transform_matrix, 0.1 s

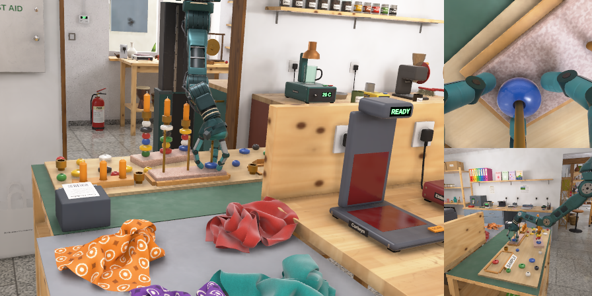R 633 -118 54, 1 0 -100, -90 -43 0, 53, tips 0 -34 152, 30 17 153, -30 17 152. Base. Camera 2080 -699 525, -89 38 -26, 37 92 6
matrix: 0.431 -0.902 0.006 0.633 -0.902 -0.431 -0.002 -0.118 0.004 -0.004 -1.000 0.054; gripper: 0.053; thumb: 0.000 -0.034 0.152; index: 0.030 0.017 0.153; middle: -0.030 0.017 0.152
base: 0.000 0.000 0.000

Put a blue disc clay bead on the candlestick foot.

matrix: 0.431 -0.902 0.006 0.633 -0.902 -0.431 -0.002 -0.118 0.004 -0.004 -1.000 0.056; gripper: 0.058; thumb: 0.000 -0.036 0.152; index: 0.032 0.018 0.153; middle: -0.033 0.019 0.153
